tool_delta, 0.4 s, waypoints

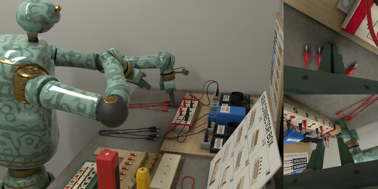R -3 451 1327, 55 65 53, -70 1 71, 28. L 126 610 1529, 17 99 0, 0 0 -100, 2. Base. Camera 625, -1 34 94, 100 3 0

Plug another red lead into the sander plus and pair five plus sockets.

R500500500 L495523500497500515498 B500500500
